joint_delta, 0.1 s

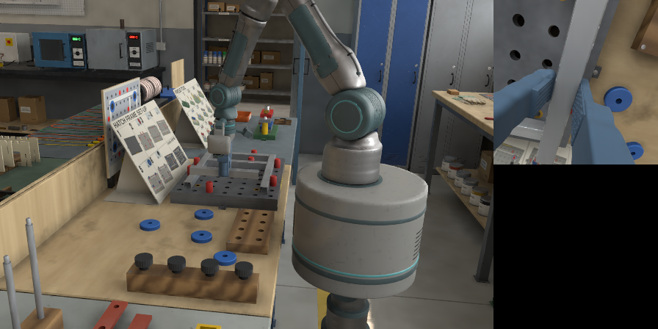R joints 9 30 127 2 22 -28, 448 -65 109, 0 1 -100, -30 95 1, 24. Torso joints 254. Base. Camera -217 1200 598, 40 -86 -31, -90 -43 2

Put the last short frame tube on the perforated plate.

R513510498484491502489
